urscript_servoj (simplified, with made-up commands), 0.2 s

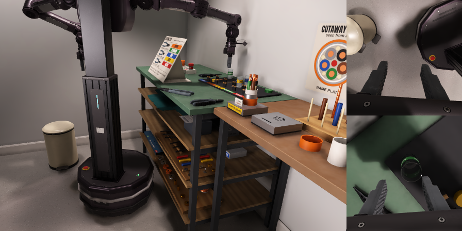R joints 30 80 -36 43 -79 -1 136, 315 -718 945, 0 0 -100, -100 -4 0, 52. L joints -9 81 -33 133 -63 -35 99, 224 289 883, 0 0 -100, -47 -88 0, 50. Torso joints 830. Base. Camera -1350 -654 1187, 92 17 -35, 19 -98 2
right: servoj([0.5174, 1.3977, -0.6349, 0.7488, -1.3857, -0.0177, 2.3726])
right: rq_move(133)
left: servoj([-0.1508, 1.4173, -0.5776, 2.3291, -1.1016, -0.6024, 1.7289])
left: rq_move(139)
set_torso([0.830])
set_base([0.000, 0.000, 0.0000])

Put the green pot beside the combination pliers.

right: servoj([0.5318, 1.3549, -0.6557, 0.6566, -1.3535, -0.0301, 2.3152])
set_base([0.000, 0.000, 0.0003])
